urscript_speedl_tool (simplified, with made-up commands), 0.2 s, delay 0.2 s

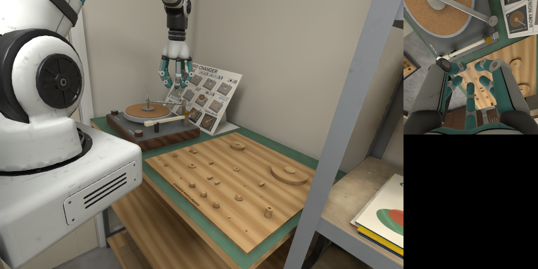R -82 191 864, 0 100 1, 77 0 -64, 37, tips 0 -27 147, 26 -9 146, 16 22 146, -16 21 146, -26 -8 147. Base. Camera 436, 3 41 91, 100 -8 0

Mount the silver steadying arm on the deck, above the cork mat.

speedl(in_tool([-0.006, 0.003, 0.002, 0.00, 0.00, 0.00]), a=5)
rq_move(194)
set_thumb([0.000, 0.000, 0.000])
set_index([0.000, 0.000, 0.000])
set_middle([0.000, 0.000, 0.000])
set_ring([0.000, 0.000, 0.000])
set_little([0.000, 0.000, 0.000])
set_base([0.000, 0.000, 0.00])
